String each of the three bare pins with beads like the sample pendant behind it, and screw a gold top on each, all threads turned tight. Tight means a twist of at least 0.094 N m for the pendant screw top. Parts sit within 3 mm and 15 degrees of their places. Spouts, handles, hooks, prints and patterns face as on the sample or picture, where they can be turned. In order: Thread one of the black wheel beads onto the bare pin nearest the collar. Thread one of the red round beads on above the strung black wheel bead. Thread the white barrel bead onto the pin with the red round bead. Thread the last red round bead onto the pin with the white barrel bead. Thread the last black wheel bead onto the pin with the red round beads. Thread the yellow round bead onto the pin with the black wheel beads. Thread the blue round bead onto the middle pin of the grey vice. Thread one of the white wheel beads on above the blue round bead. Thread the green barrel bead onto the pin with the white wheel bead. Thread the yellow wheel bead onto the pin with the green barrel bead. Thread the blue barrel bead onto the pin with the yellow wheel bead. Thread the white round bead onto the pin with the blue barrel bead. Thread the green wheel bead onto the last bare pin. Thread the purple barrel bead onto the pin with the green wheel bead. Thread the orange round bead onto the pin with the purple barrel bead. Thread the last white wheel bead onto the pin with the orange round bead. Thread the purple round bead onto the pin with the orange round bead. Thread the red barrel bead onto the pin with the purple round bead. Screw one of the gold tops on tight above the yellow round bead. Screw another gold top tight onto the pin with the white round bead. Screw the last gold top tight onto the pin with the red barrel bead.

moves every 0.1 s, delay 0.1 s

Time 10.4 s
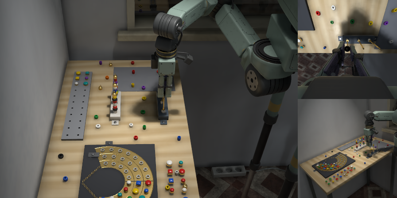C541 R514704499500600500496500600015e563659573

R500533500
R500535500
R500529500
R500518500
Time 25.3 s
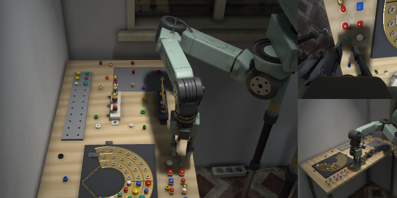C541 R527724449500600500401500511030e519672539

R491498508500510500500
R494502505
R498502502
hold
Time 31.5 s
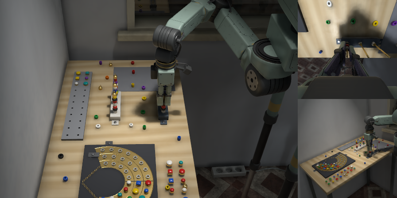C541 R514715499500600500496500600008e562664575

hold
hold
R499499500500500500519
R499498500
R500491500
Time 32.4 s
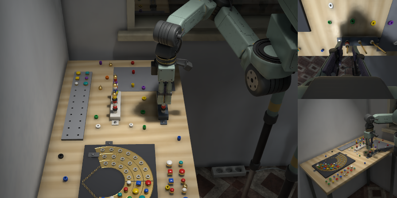C541 R514709499500600500497500600027e563661574

R495478518500504500500
R488487531500504500500
R482495543500505500500e523497506
R477501550500505500500e525492505
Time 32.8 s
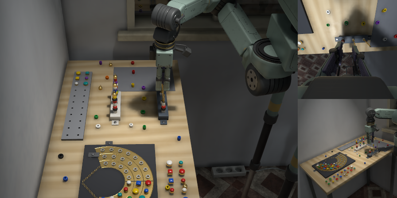C541 R512699506500600500502500600027e567658575

R476505550501506500500e519497505
R476509549501506500500e510506505
R477514548500505500500e506512505
R477516549500505501500
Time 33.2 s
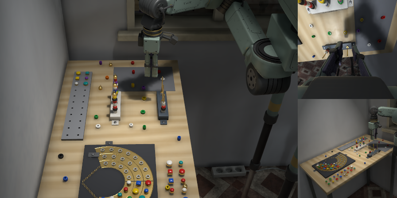C541 R502701526501600500510500599027e574658577

R478518549501505501500
R479519548501505501500
R481521548501506500512
R482522548501506500500
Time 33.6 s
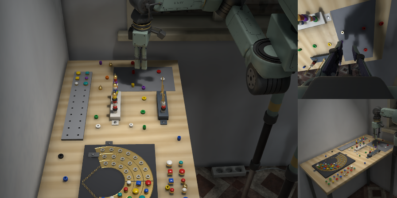C541 R493707546500600499517501598027e576663579

R483523548501505501500
R484524546501505501500
R487524543501505501500
R490520532501504500500
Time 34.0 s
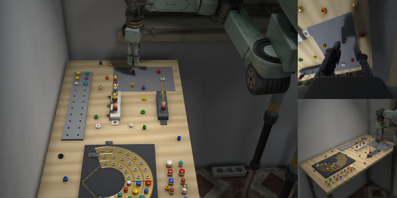C541 R486717566500600499525500597039e575669580

R494514520
R496509511501501501500
R498505504
R499502501
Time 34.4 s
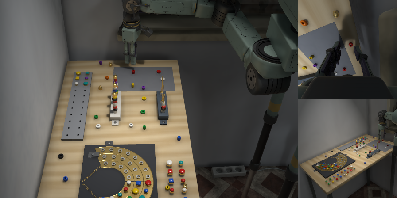C541 R484723576500600500529500596039e573672580

hold
hold
R500505500
R500511500
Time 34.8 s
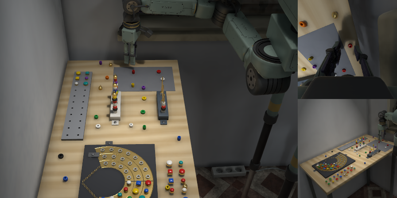C541 R483724576500600500529500596039e573673580

R500513501
R500511501
R500508500
hold
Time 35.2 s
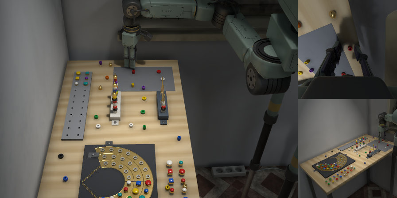C541 R483728577500600500529500596039e573675580

hold
R500500500
R500500500500500500461
hold
hold
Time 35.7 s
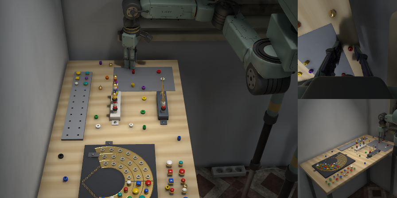C541 R483729577500600500529500596038e573675580

hold
hold
hold
hold
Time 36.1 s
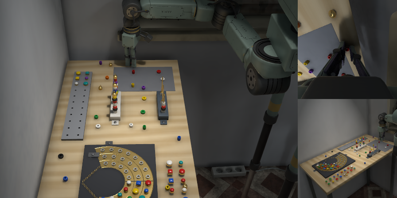C541 R483729577500600500529500596013e573675580

hold
hold
hold
R501493497
R504485491500499500500
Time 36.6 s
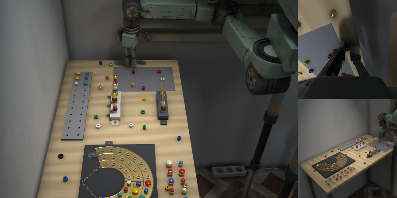C541 R483729577500600500529500596012e573675580

R511477478500497500500
R517474465500495499500
R519471456500494499500
R517472454499493499500
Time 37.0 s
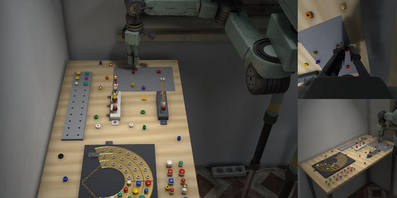C541 R487721568500600501526499597012e576671580

R516472452499493499500
R516472451499494499500
R516474449499494500500
R517478448499494500500
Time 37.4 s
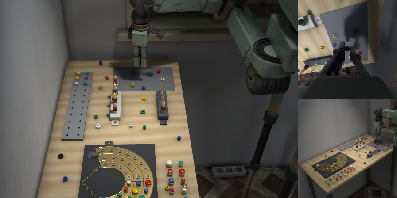C541 R494709549500600501517499599012e578664579

R518481446499493499500
R519485447499493499500
R520489447499493499500e490485493
R522492447499494500500e489485492
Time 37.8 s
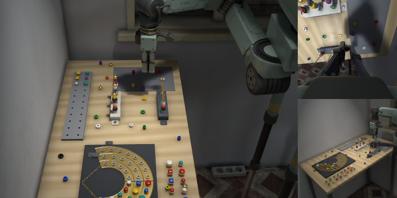C541 R502701527500600501507499600012e575659577

R522495448499494500500
R522499450499494499500
R517502461499495499500
R513503473
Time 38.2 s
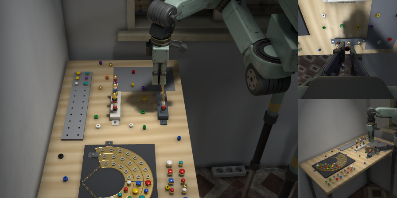C541 R511699507500600501499499600012e569653574

R507502485499499500500
R503502493
hold
hold
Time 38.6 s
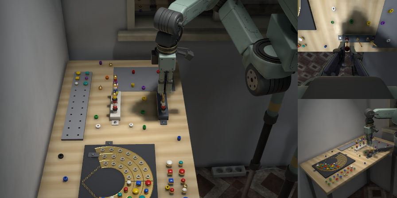C541 R514700499500600500496500600012e566652572

R500500500
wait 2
R499503500
R499507500501499500500
R500508500
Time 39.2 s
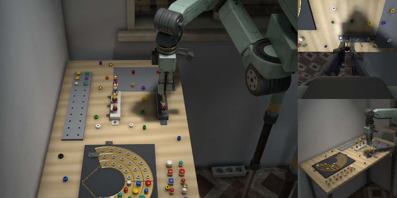C541 R514701499500600500496500600012e566653572

R501509500
R500515500
R500521500
R500520500e500506502
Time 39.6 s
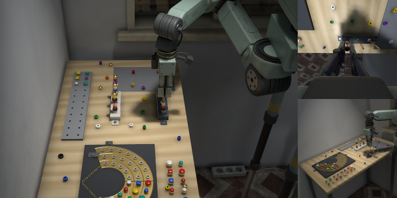C541 R514705499500600501495499600012e565654573

R500515500
R500508500
hold
hold
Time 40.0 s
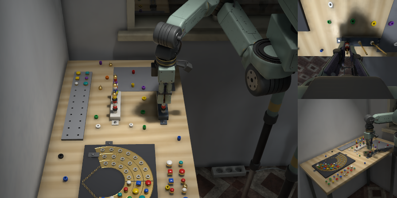C541 R514712499500600501495499600012e565657573

hold
R500499500500500500514
R499498500
R493496498500501500500
R485494495500502500500
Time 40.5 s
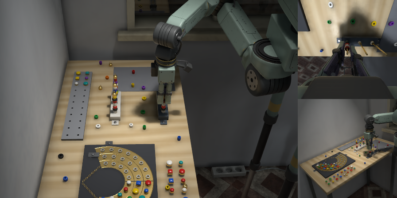C541 R514711499500600501495499600018e565657573

R471493488500505500500
R460493482500508500500
R453494477500509500500
R451495475500510500500
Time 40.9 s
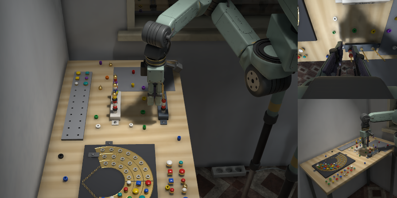C541 R504709495500600500502500600026e555654568

R453497473500510501500
R453499471500510501500
R454502469500509501500
R455504469500509501527
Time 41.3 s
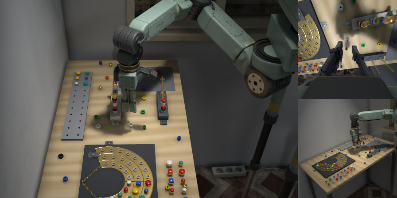C541 R484707483501600501516499599026e538652555

R455507468500510501500e468502462
R456510469500510501500e470505461
R457513470500510502500e472508460
R456515470500510502500
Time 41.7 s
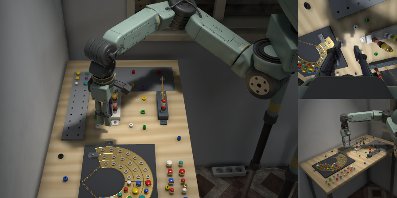C541 R466710471501600501529499596041e524653538

R455518471500510501500
R457519474499509501500
R459521477499509501500
R461521480500508501500
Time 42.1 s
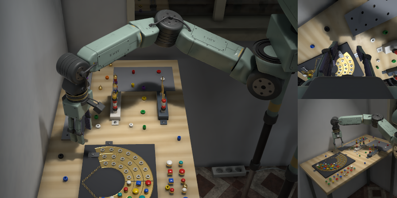C541 R448717459501600500542499591053e513659520

R470518485501506501500
R479514490500504501500
R489508496
R495504499500501501500
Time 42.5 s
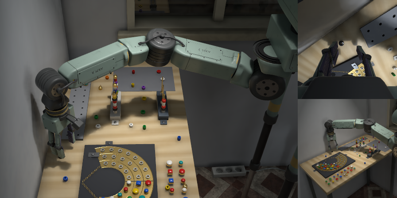C541 R435724452501600500550499586053e508666504

hold
R500501500500500501500
hold
hold
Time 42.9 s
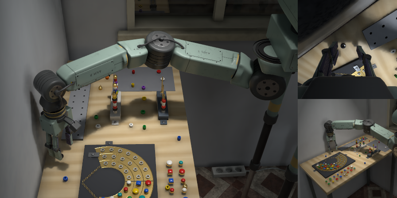C541 R434725452500600501551499586053e508667503

R500504500
R499509500
R499511501
R500510500
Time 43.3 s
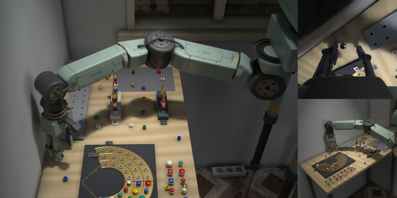C541 R434727452500600500551500586053e508668504

R501506500
R500503500500500500484
hold
R500500500500500500460
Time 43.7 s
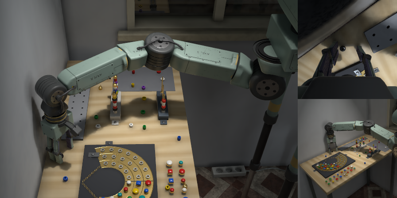C541 R434729452500600500551500586052e508669504

R500500500500500500460
R500499500500500500461
hold
hold
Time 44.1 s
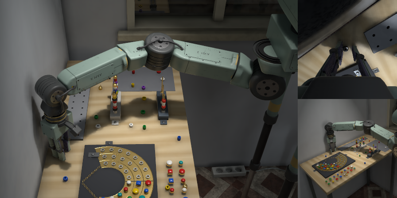C541 R434729452500600500551500586022e507669504

hold
hold
hold
hold
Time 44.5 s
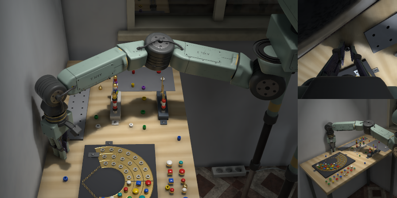C541 R434729452500600500551500586015e507669504

hold
R503493503
R508486506500498500500
R519477513500495500500
R531473518500493500500
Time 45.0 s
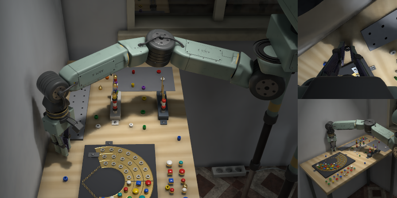C541 R436726454500600500549500587015e508667506

R541473521500491500500
R545475520499490499500
R548478521500490498500
R549479523500491498500
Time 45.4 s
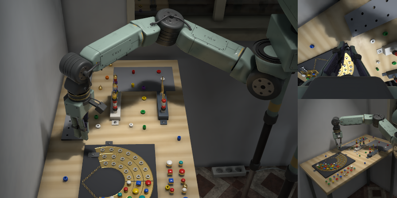C541 R452715462499600500538501593015e515658524

R550481524500490499500
R549483525500490499500e528493540
R548485525500490498500e526503538
R548486527500490498500e528504537
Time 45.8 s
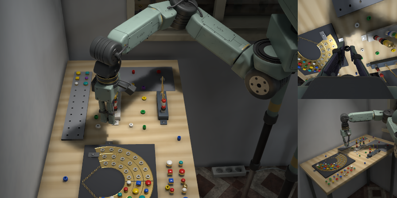C541 R472707472499600500525500597015e526653542

R548487529500490499500
R547489529500491499500
R548491530500490499500
R547492531500490499500
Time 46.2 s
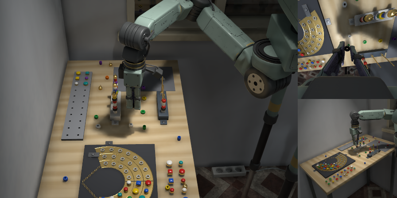C541 R492702483499600500512500599015e540653557

R545493531500491499500e544499528
R542495529500491499500e544498524
R533497523501493499500
R522499516500495498500
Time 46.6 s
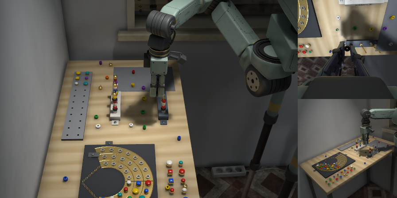C541 R510700496499600500498500600015e558654569

R512501510
hold
R501501501
hold
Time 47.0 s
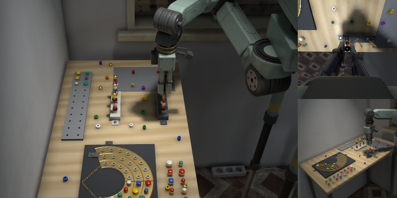C541 R514700499500600500495500600015e564656573

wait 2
R500503499
R500507499500500501500
R500508499
R500508500
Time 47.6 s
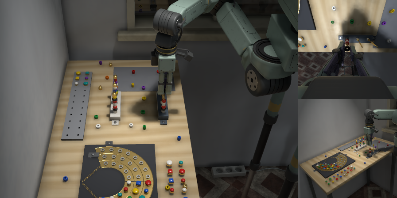C541 R514702499500600500495500600015e564656573

R500510500
R500513500
R500513500
R500512500
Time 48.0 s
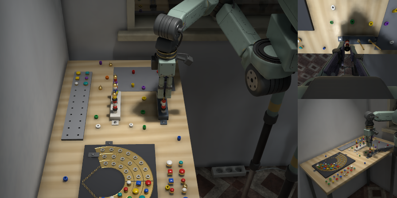C541 R514706499500600500495500600015e564658574

R500507500
hold
hold
R500499500500500500512
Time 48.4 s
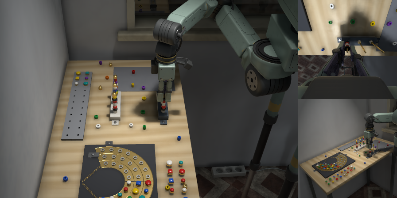C541 R514709499500600500495500600015e563660574

R500497500
R500491499
R501484498
R503480493
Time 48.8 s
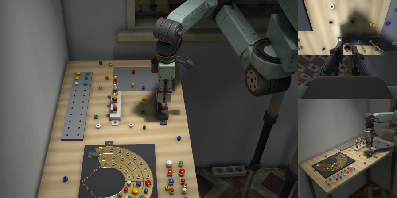C541 R514707499500600500495500600027e563659574

R504480485
R505487471e483479484
R505494457
R505502448
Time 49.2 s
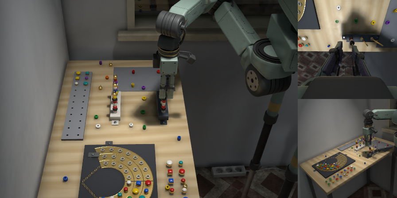C541 R516700493499600500496500600027e560653570

R504506445e451499468
R503509445e450502464
R502511445e451506461
R502512446e454508457
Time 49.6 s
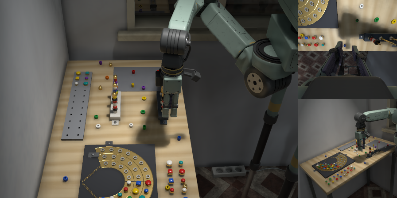C541 R517702470500600500495500600027e542650557

R502513446e459506454
R502515445e464502451
R502517445499500500494e464512449
R503520447e467518449
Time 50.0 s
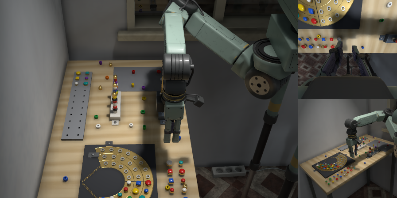C541 R518707448500600501496499600027e525651538

R503522449
R503523453
R503524457
R502522469
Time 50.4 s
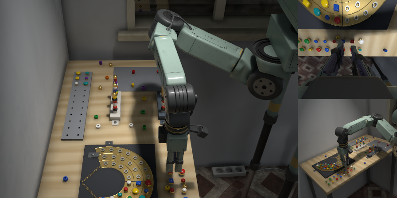C541 R520716427500600501495499600021e513656516

R501517480
R501510491
R500505496
hold
